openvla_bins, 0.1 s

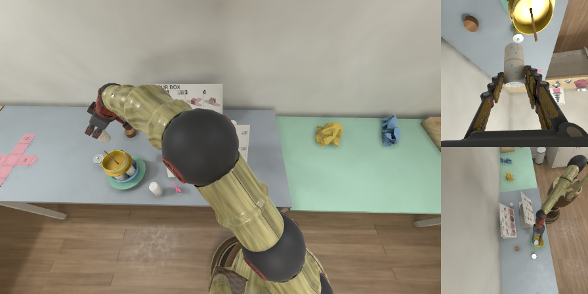R -499 -75 718, -68 25 69, -20 84 -51, 43. Base. Camera 1776, 1 -52 -85

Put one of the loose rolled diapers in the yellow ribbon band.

123 135 125 128 128 128 66 128 128 128
